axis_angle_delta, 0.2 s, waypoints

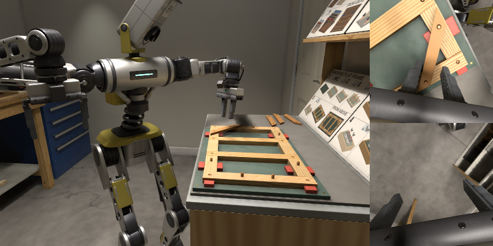R 309 -348 1046, 0 0 -100, 0 100 0, 110. L 259 310 954, 0 -14 -99, -100 1 0, 35. Base. Camera 979 -452 1234, -77 57 -29, 60 80 -2

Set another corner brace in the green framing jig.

left position: 0.0 0.0 -0.1; rotation: -0.51 0.72 -0.47 0.5
base: 0.0 0.0 0.0
